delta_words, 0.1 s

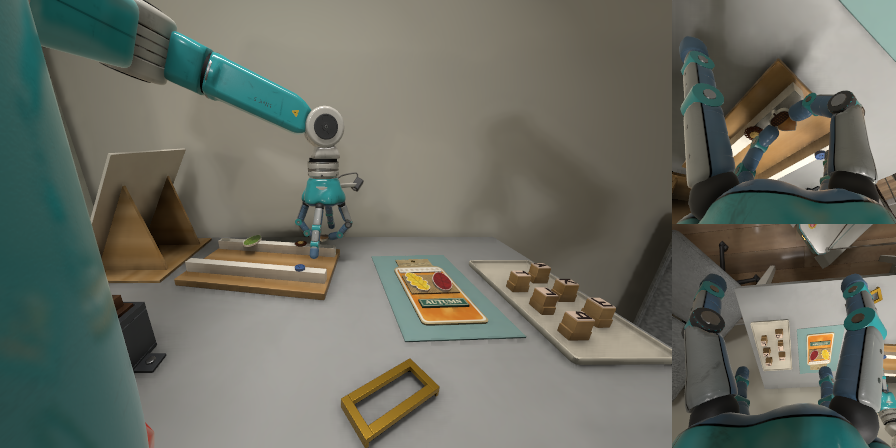R 279 -12 104, 0 100 0, -65 0 76, 126, tips 0 -73 123, 72 0 123, 0 72 123, -72 0 123. L -25 196 472, 0 100 -4, 99 0 -16, 19, tips 0 16 111, 85 0 117, 0 -17 110, -83 0 118. Head 49 19. Camera 1046, 0 33 95, 100 0 0

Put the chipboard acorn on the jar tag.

R right 0 tipaway 0 L up 1 away 1 tipaway 0 close 15t500493496i500500500m500510494r502500501
